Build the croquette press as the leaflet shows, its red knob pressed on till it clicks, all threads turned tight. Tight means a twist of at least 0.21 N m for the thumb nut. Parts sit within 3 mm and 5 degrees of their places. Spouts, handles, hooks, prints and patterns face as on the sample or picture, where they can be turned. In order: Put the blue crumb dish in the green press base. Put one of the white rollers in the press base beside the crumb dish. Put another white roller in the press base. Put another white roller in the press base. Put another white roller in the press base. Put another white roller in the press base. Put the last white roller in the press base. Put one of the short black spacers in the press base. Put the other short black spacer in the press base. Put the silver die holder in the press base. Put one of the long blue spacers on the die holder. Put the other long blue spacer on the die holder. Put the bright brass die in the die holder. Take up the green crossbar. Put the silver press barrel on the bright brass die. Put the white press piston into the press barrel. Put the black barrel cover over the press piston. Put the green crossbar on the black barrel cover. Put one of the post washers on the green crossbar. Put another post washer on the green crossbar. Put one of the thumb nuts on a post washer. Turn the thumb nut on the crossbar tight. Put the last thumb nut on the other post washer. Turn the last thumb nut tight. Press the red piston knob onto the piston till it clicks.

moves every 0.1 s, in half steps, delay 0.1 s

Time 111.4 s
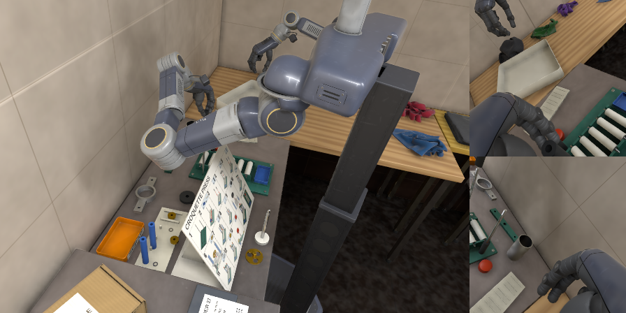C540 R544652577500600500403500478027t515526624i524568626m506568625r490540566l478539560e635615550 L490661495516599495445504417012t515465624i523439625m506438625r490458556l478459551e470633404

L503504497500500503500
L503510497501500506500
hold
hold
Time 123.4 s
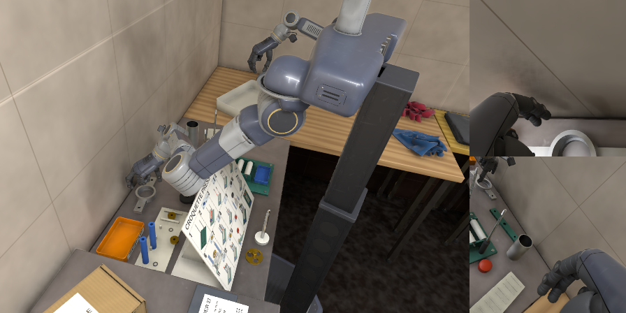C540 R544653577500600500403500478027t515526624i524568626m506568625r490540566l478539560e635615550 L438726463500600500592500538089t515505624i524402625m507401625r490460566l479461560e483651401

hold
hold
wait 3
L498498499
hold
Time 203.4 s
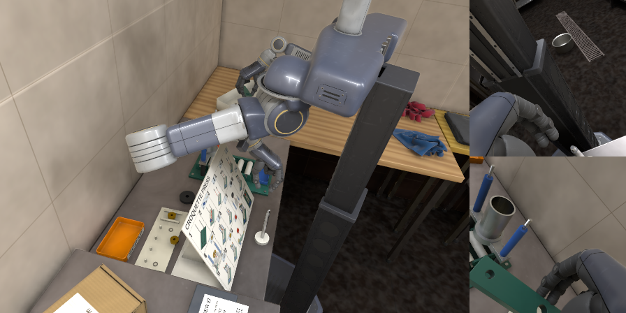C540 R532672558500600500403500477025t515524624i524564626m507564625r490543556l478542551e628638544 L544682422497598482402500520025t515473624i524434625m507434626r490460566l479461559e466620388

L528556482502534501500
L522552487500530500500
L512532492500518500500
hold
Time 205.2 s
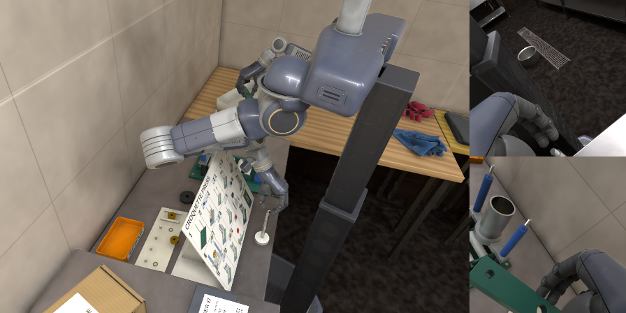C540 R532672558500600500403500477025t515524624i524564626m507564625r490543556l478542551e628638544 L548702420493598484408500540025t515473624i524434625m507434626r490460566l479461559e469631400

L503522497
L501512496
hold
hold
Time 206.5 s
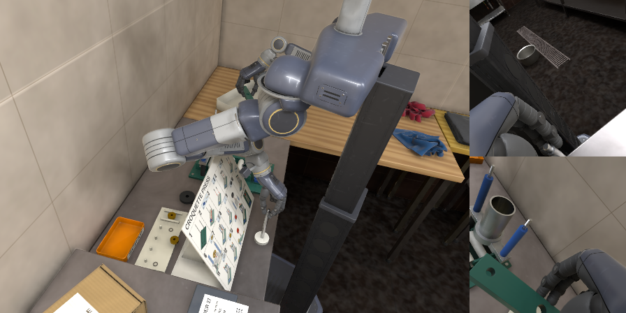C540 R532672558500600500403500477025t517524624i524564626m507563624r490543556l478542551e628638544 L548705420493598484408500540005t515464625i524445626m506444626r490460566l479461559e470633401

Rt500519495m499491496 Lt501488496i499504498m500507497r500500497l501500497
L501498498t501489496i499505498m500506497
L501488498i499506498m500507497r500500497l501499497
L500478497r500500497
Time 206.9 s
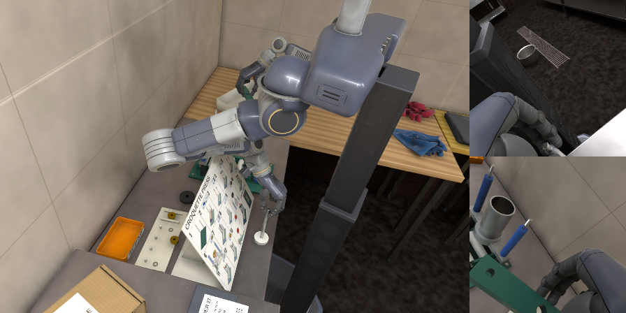C540 R532672558500600500403500477025t516524624i524564626m506563624r490543556l478542551e628638544 L548704420493598484408500540003t515463624i524445625m506444626r490460563l479461556e469632400

L501474496t501490497l500499498
L503476497i498505498r500500497l500500498
L503484497t501488496i498506498l500500498
Lt501486496m499507497r500499497l500499498
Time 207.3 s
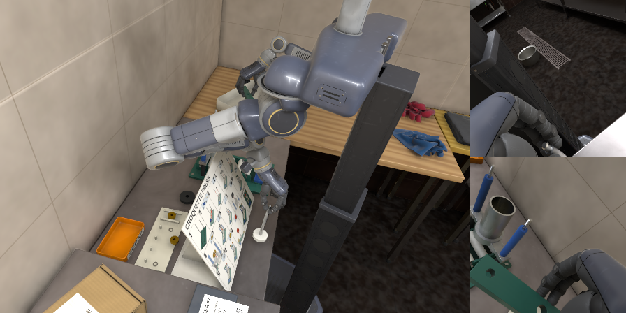C540 R532672558500600500403500477025t516524624i524564626m506563624r490543556l478542551e628638544 L548700420493598484408500540003t515463624i524445625m507445626r490460559l479460553e469631400

Lt501485495i498507497m499508496l500499498
hold
L500494500500498500500r500499499l500499499
L498468506501486498500e491478482
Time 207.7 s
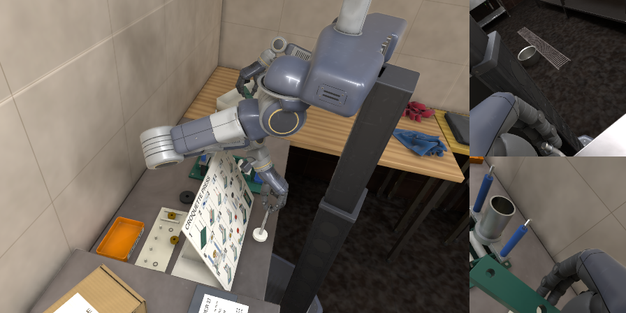C540 R532672558500600500403500477025t516524624i524564626m506563624r490543556l478542551e628638544 L548699420493598484408500540003t515463624i524445625m506445626r490459557l478459551e468630400

L493440515501474498500
L485426527500468500500r499499499
L481424539500466500500
L477430549501464498500
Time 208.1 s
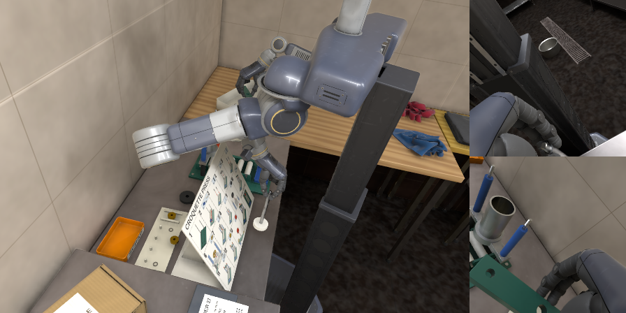C540 R532672558500600500403500477025t516524624i524564626m506563624r490543556l478542551e628638544 L545682428498599483401501514003t515462624i524445625m506445626r490458556l478458551e466623392

L475434555501462498500
Rt500518495 L473438558500462500500
L473440561502464501500
L471442562502464501500e493478499
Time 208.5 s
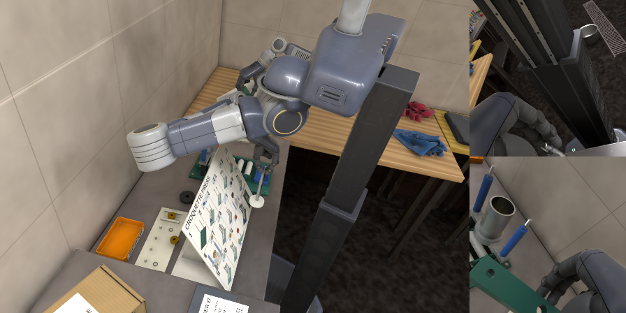C540 R532672558500600500403500477025t515524624i524564626m506563624r490543556l478542551e628638544 L539670440503599484401501489003t515462624i524445625m506445626r490458556l478458551e466619387

L471442562501464498500e492474504
L473444563501464498500
L473446563502464501500
L472446565502462501500
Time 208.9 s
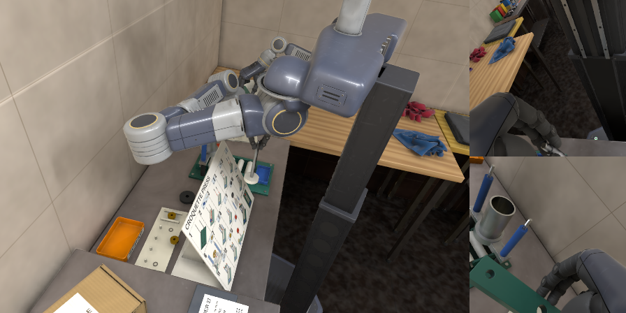C540 R532672558500600500403500477025t515524624i524564626m506564624r490543556l478542551e628638544 L533658454507599486407501462003t515462624i524445625m506445626r490458556l478458551e464614389

L472448568503462500500
L474452569503464500500e491468524
L472454571502464501500e490464528
L470458574502462501500e491464529
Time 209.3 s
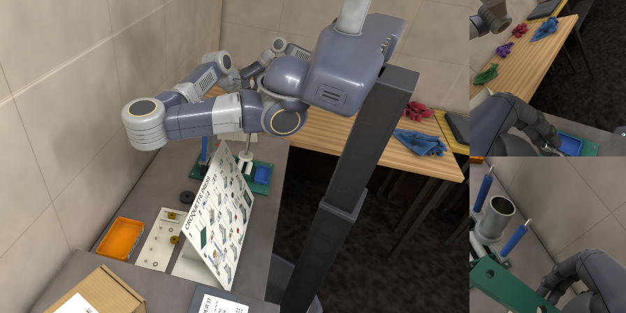C540 R532672558500600500403500477025t515524624i524564626m506564624r490543556l478542551e628638544 L527647471511599490422502438003t515462624i524445625m506445626r490458556l478458551e462607395

L467466574503462500500e496470530
L460474573503464500500e497472529
L455480572502464501500
L449488570502464501500
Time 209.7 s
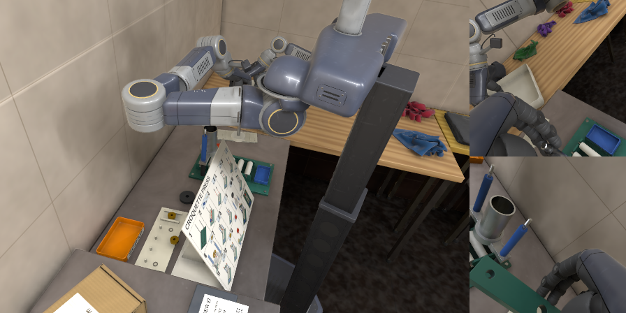C540 R532672558500600500403500477025t515524624i524564626m506564624r490543556l478542551e628638544 L516640490513599494446502416003t515462624i524445625m506445626r490458556l478458551e461600402

L446496567502464501500e499482526
L443504565503462503500e499486520
L440510562503462503500e500488521
L440520559502464501500e501496524
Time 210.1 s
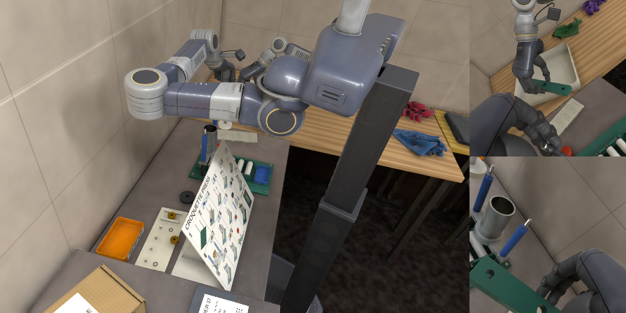C540 R532672558500600500403500477025t515524624i524564626m506564624r490543556l478542551e628638544 L505642504513599499468503405003t515462624i524445625m506445626r490458556l478458551e461597407

L445530553502464501500e503498528
L459544539502468501500e502502520
L475550521503474503500
L489532507503484503500
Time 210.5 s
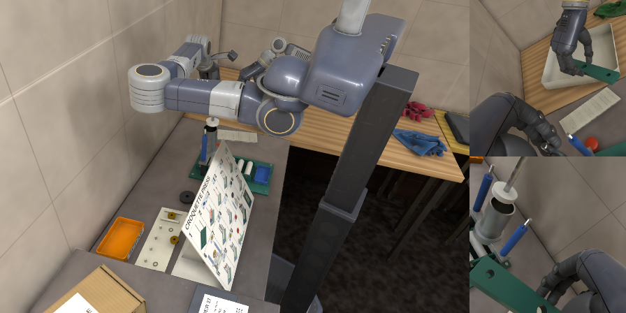C540 R532672558500600500403500477025t515524624i524564626m506564624r490543556l478542551e628638544 L495652514512599503493503400003t515462624i524445625m506445626r490458556l478458551e462598412

hold
L502500494500500500500
hold
hold
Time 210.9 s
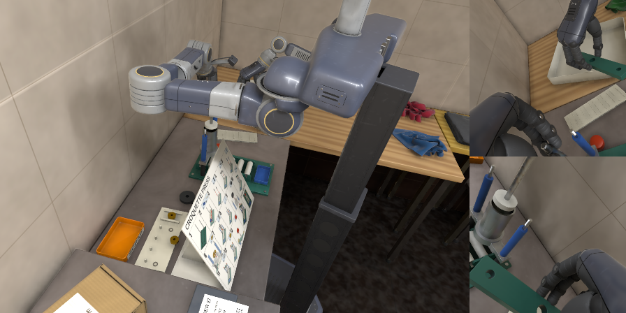C540 R532672558500600500403500477025t515524624i524564626m506564624r490543556l478542551e628638544 L495652514512599503494504400003t515462624i524445625m506445626r490458556l478458551e462598412

hold
L502504494503500503500
L504510493503500505500
L504508493
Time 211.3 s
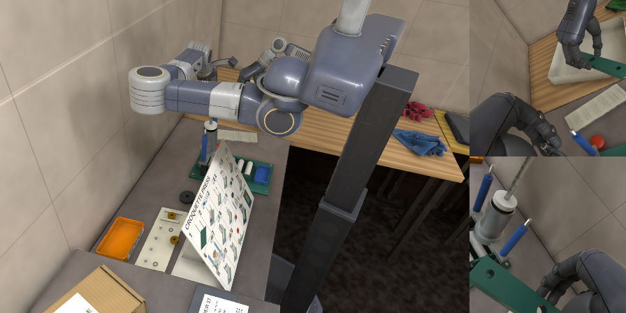C540 R532672558500600500403500477025t515524624i524564626m506564624r490543556l478542551e628638544 L495654513510599504494505400003t515462624i524445625m506445626r490458556l478458551e461598411

L504502495502500501500
hold
hold
hold
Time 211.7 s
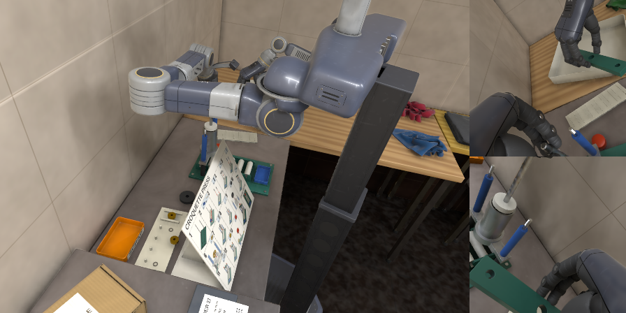C540 R532672558500600500403500477025t515524624i524564626m506564624r490543556l478542551e628638544 L495654513510599505494505400003t515462624i524445625m506445626r490458556l478458551e461598411

hold
L501496496
L501496493t500486495m500509495r500499500
hold
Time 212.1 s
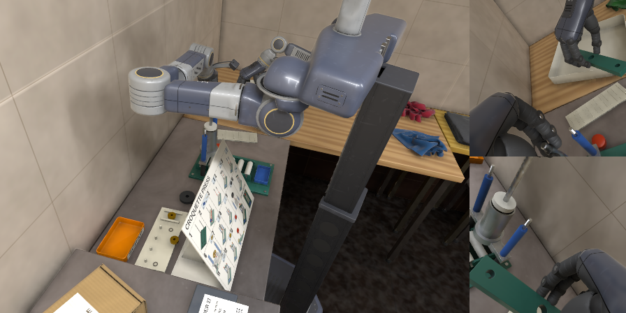C540 R532672558500600500403500477025t515524624i524564626m506564624r490543556l478542551e628638544 L495654513510599505494505400003t515462624i524445625m507445626r490457556l478458551e461598411

hold
hold
L501498498
L501500498
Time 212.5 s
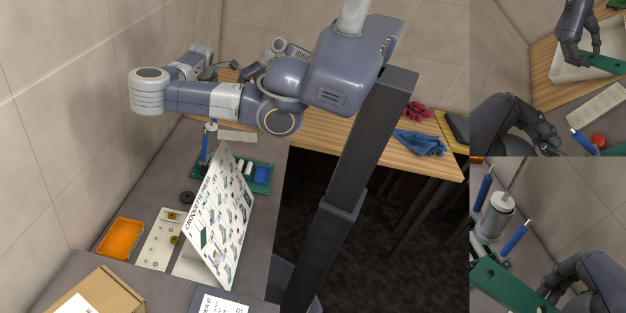C540 R532672558500600500403500477025t515524624i524564626m506564624r490543556l478542551e628638544 L495654513510599505494505400003t515463624i524445625m507445626r490457556l478458551e461598411

L501502498
L501504496
L501506496
L501508496
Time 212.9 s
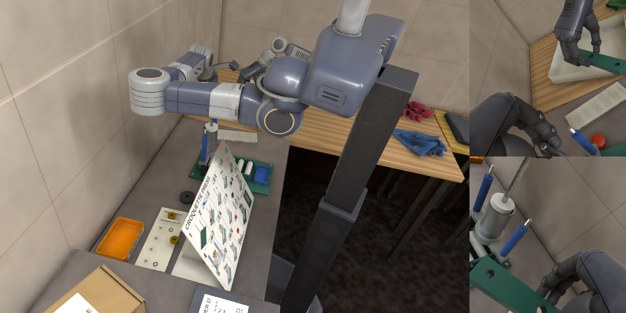C540 R532672558500600500403500477025t515524624i524564626m506564624r490543556l478542551e628638544 L495655513510599505494505400003t515463624i524445625m507445626r490457556l478458551e461599411

hold
hold
hold
hold
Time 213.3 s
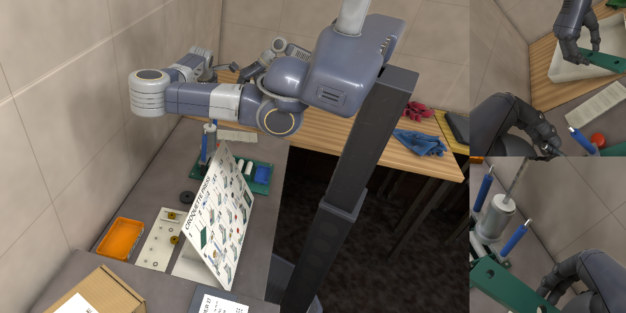C540 R532672558500600500403500477025t515524624i524564626m506564624r490543556l478542551e628638544 L495656513510599505494505400003t515463624i524445625m507445626r490457556l478458551e461600411

hold
hold
hold
L501508496
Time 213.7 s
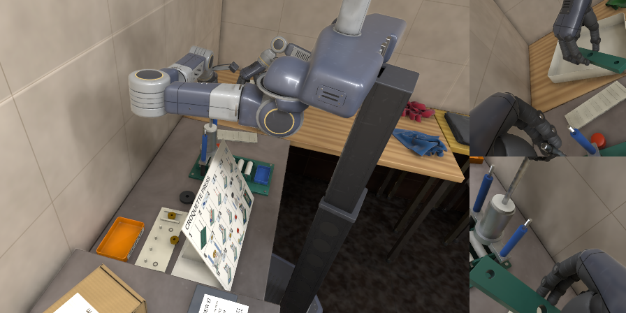C540 R532672558500600500403500477025t515524624i524564626m506564624r490543556l478542551e628638544 L495656513510599505494505400003t515463624i524445625m507445626r490457556l478458551e461600411

L503518497
L503520497
L503520497502500501500e500506500
L501528496e502510504
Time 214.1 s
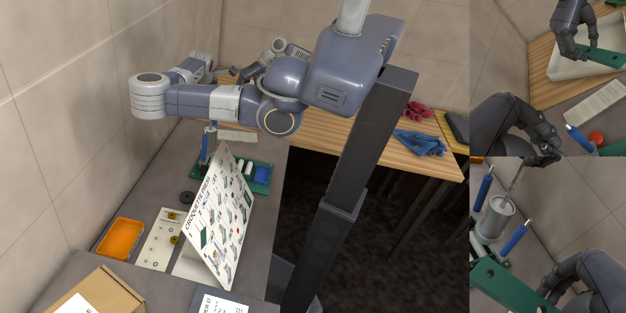C540 R532672558500600500403500477025t515524624i524564626m506564624r490543556l478542551e628638544 L495662513509599505494506400003t515463624i524445625m507445626r490457556l478458551e462602411

Rm500492497 L501540496e502518504
L501548498
L503550497
L501546496
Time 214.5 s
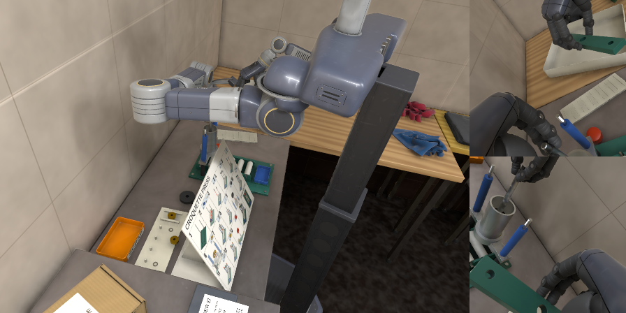C540 R532672558500600500403500477025t515524624i524564626m507564625r490543556l478542551e628638544 L495671513509599505494506400003t515463624i524445625m507445626r490457556l478458551e462607412

L501538496
L501526496t502486495i499507498
L501514496
L501506498
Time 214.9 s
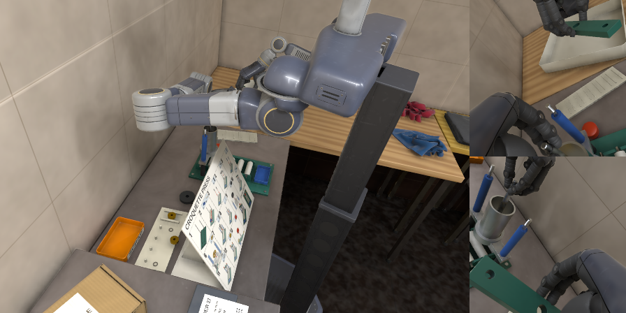C540 R532672558500600500403500477025t515524624i524564626m507564625r490543556l478542551e628638544 L495678513509599505494506400003t515463624i524445625m507445626r490457556l478458551e463611412

hold
L501500496
hold
Lt501489496i498505498m499507496
Lt500496499i499502499m500502499
Lt500501500i500499500m500499500
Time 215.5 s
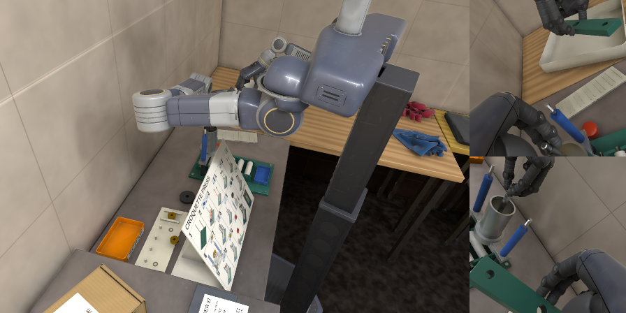C540 R532672558500600500403500477025t515524624i524564626m507564625r490543556l478542551e628638544 L495678513509599505494506400006t515464624i525444626m507444626r490457556l478458551e463612412

L501498498t500502500i500498500m500498500
Lt500503500i500497500m500497500
Lt500504500i500496500m500496500
L501494496t500511500i500488500m500487500r500502503l501502502
L501474496t500518500i500481500m500481500r500503504l501502503e497478503
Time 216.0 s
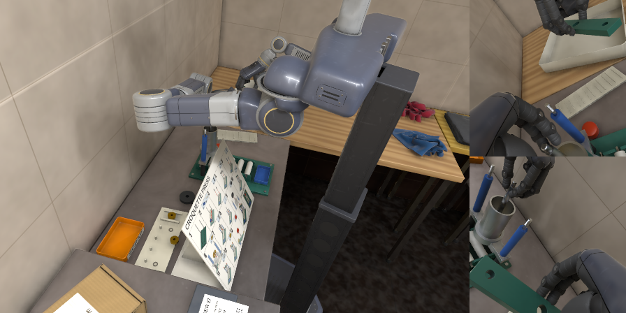C540 R532672558500600500403500477025t515524624i524564626m507564625r490543556l478542551e628638544 L495678513509599505494506400017t515470625i524438626m507437626r490458557l478459552e463611412

L499452494t500524500i499476500m500477500r500502506l500502506
L496438489t500521500i499479500m499479500l500501505
L487440478r500501503
L468466455r500500502l501500502
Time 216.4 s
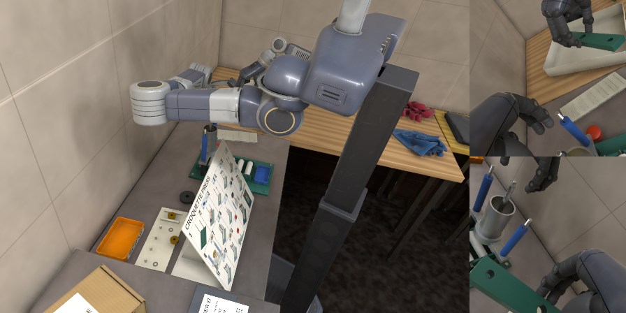C540 R532672558500600500403500477025t515524624i524564626m507564625r490543556l478542551e628638544 L494666511509599505494506400069t515495625i524411626m506411626r490460563l478461558e462604409

L451498431r500500502l501500502e499500426
L446530424499506502500r500500502e503514422
L451554428499512502500r500500502e510534432
L457568433497518503500
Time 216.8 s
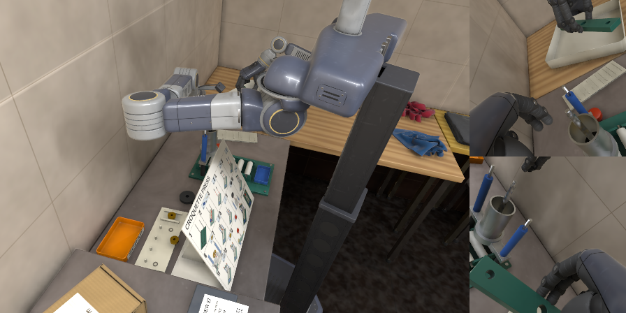C540 R532672558500600500403500477025t515524624i524564626m507564625r490543556l478542551e628638544 L483671496508600504489505401072t515497625i524410626m506409626r490460566l479461560e462608392

L463574438499522504500
L475580440499522504500
L482582441499522504500e524552465
L489584439498522506500
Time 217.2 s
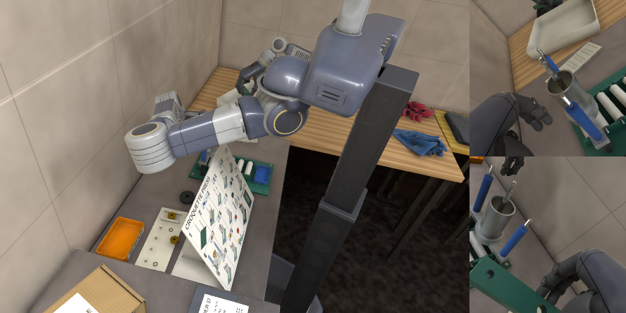C540 R532672558500600500403500477025t515524624i524564626m507564625r490543556l478542551e628638544 L476691481506600502471504404072t515497625i524410626m506409626r490460566l479461560e467620382

L495584441498522506500
L503584443499522504500
L509586442499524504500e529544480
L512588445499524504500e527540486
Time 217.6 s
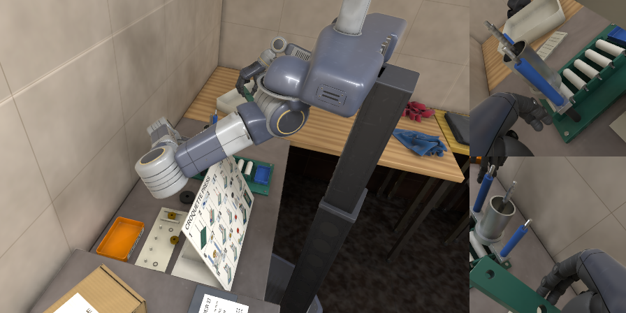C540 R532672558500600500403500477025t515524624i524564626m507564625r490543556l478542551e628638544 L476708470503600500457502410072t515497625i524410626m506409626r490460566l479461560e474631376

L511586449499522504500e528542492
L509576461499518504500e524538499
Rt502519495m499491496 L508562475499514504500e518530507
L505536488500508503500e509516508
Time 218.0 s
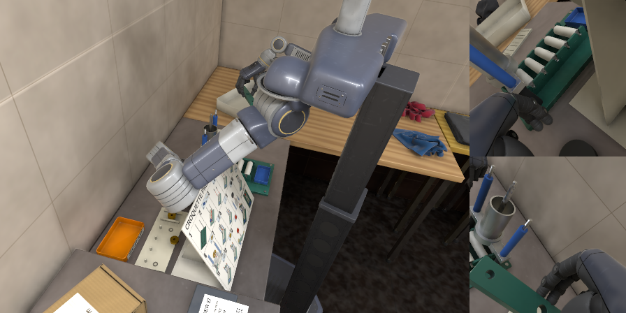C540 R532672558500600500403500477025t515524624i524564626m506564625r490543556l478542551e628638544 L478726461500600500445500417072t515497625i524410626m506409626r490460566l479461560e480640376

hold
L501498498
hold
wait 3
L500498500
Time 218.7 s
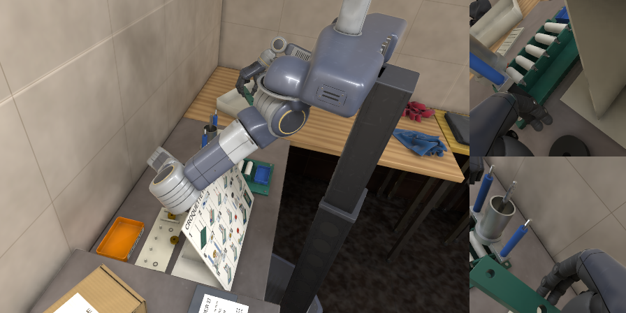C540 R532672558500600500403500477025t515524624i524564626m506564625r490543556l478542551e628638544 L478726462500600500444500417072t515497625i524410626m506409626r490460566l479461560e480640376

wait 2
L501500498
hold
L501508498
L501526498
L503536500
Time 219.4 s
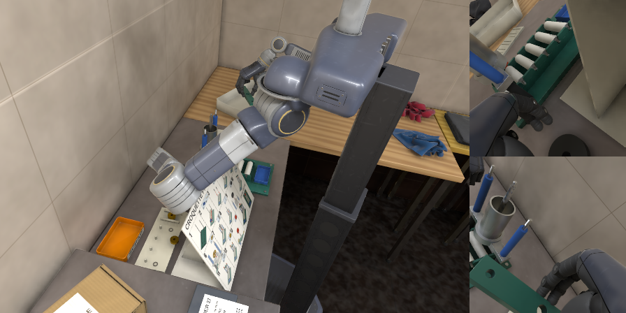C540 R532672558500600500403500477025t515524624i524564626m506564625r490543556l478542551e628638544 L478729462500600500444500417072t515497625i524410626m506409626r490460566l479461560e481642377

L501538498
L501532496
L503522497
L501512498
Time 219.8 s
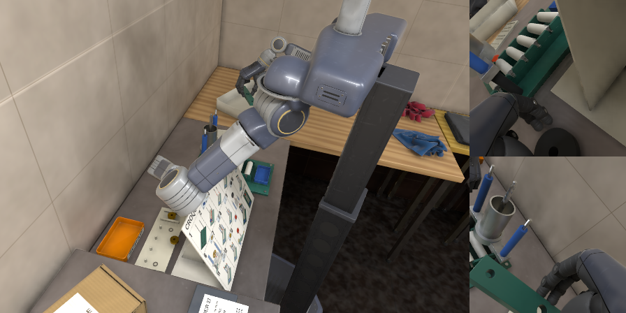C540 R532672558500600500403500477025t515524624i524564626m506564625r490543556l478542551e628638544 L478737462500600500444500417072t515497625i524410626m506409626r490460566l479461560e483646380

hold
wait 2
Lt500496500i500504500m500505500
L501500498
Lt500496500i500504500m500505500
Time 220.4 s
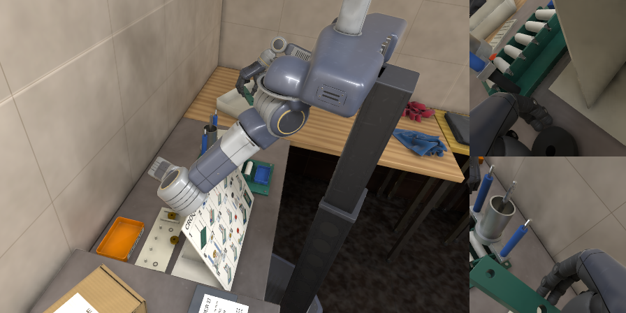C540 R532672558500600500403500477025t515524624i524564626m506564625r490543556l478542551e628638544 L478737462500600500444500417068t515495625i523412626m506412626r490460566l479461560e483646380

Lt500496500i500504500m500505500
Lt500496500i500504500m500505500
Lt500496500i500504500m500505500
Lt500496500i500505500m500506500
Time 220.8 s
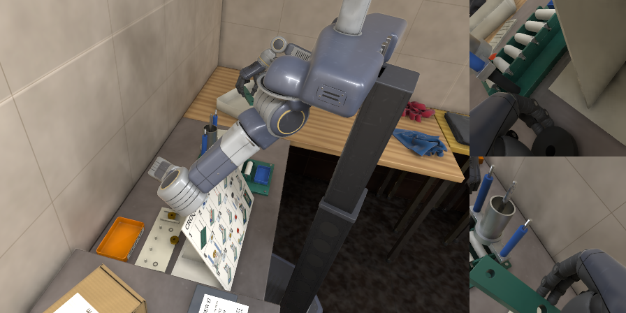C540 R532672558500600500403500477025t515524624i524564626m506564625r490543556l478542551e628638544 L478737462500600500444500417058t515490625i523417626m506418626r490460566l479461560e483647380

Lt500496500m500502500
Lt500501500i500505500m500500499
Lt500495500i500502500m500503499r500500499
Lt500489499i500503499m500506498r500500497l500500498
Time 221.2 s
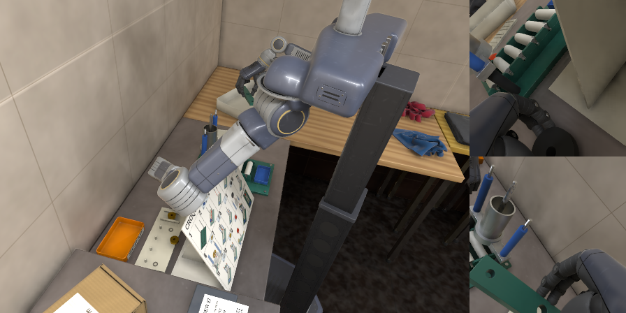C540 R532672558500600500403500477025t515524624i524564626m506564625r490543556l478542551e628638544 L478737462500600500444500417055t515491625i524421626m506420625r490460566l479461560e483647380

Lt501483498i499505499m500508498l501500497
L500492497t501485498i499506499r500500497
L500482497t500485498i499508499m500509498r500500497l501499497e491486495
L501476498r500500497
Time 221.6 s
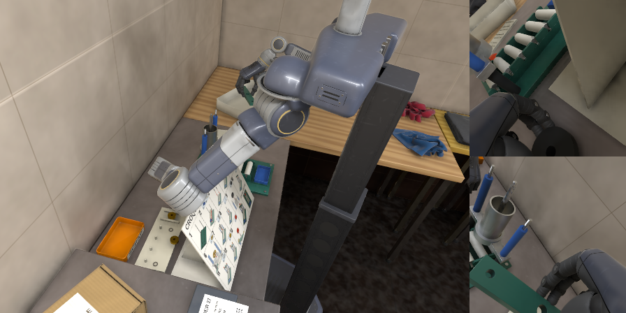C540 R532672558500600500403500477025t515524624i524564626m506564625r490543556l478542551e628638544 L478735462500600500444500417053t516488624i523420625m506421625r490460562l479461556e483645379

L503474500m500509499r500500497l500500498
L503480497m500508499r500499497l500500498
hold
Rt501518495i498492497m500491496 Lr500499498l500499498
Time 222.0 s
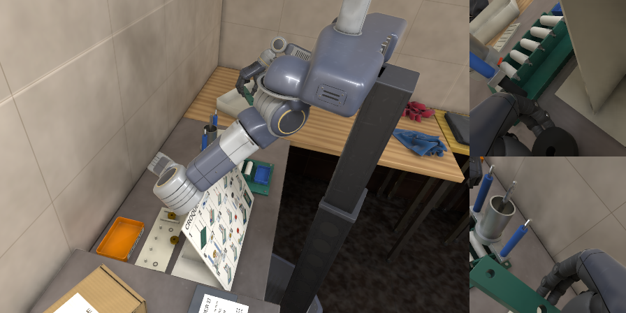C540 R532672558500600500403500477025t515524624i524564626m506564625r490543556l478542551e628638544 L478732462500600500444500417053t515488624i523421625m506421625r490460559l479460554e482643378

hold
hold
L498466506r500499499l500499499
L496430515500498500500e475462492
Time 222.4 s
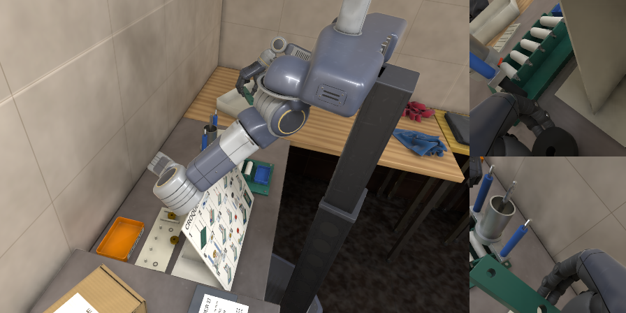C540 R532672558500600500403500477025t515524624i523564625m507564625r490543556l478542551e628638544 L478731462500600500444500417053t515488624i523421625m506421625r490459557l479459552e481642377

L494410523500490500500e468450492
L494402532500480500500t501485498r499499499e467446493
L496400539502474501500e469444497
L500400544502470501500e468440504
